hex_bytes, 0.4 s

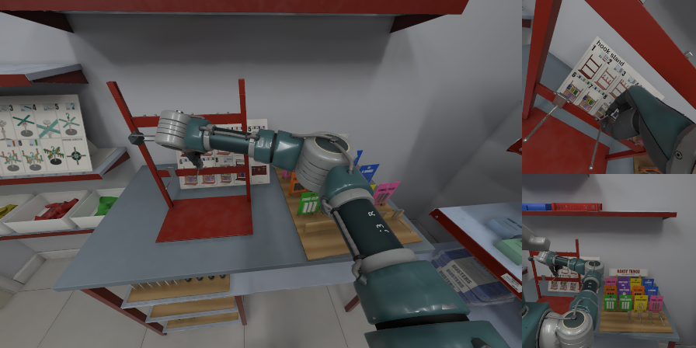R -215 338 491, -1 98 18, -10 -18 98, 2, tips 15 35 125, 16 60 125, 7 45 63, -10 43 56, -22 41 51. Base. Camera 567, 0 63 78, 100 0 0

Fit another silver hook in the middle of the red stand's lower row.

7F581E85C8077E67FCFFF800800800800800800800800800800800800800800800800800800
